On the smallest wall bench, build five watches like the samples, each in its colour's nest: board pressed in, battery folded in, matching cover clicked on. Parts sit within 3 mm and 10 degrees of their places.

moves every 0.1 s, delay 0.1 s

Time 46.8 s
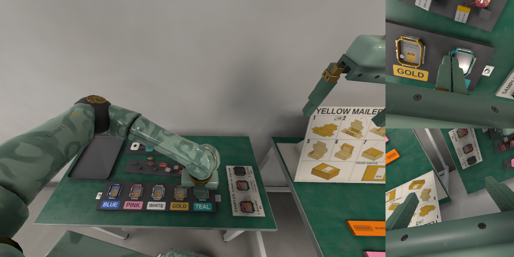C548 R573548305500600500402500522110e624508256 L506639306496600500600504496000e443561323

hold
hold
hold
hold
hold
L500494500
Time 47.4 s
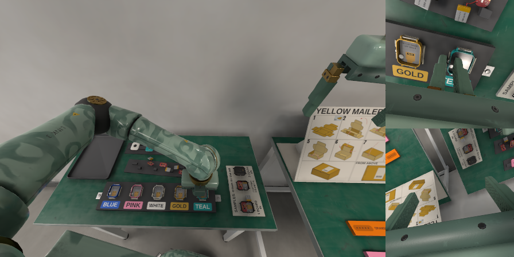C548 R573548305500600500402500522110e624508256 L506639305496600500600504496013e444561323

L499489500
L499488500
L500489501502500500500
L501492506507500500500
L500496512514500500513
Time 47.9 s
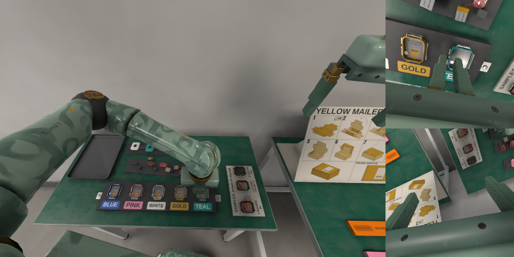C548 R573548305500600500402500522110e624508256 L506635306496600502600504496013e443558324

L500502520522499499500
L500506526528499499500
L500507523526499499500
L500507517520499499500
L500505509511500499500
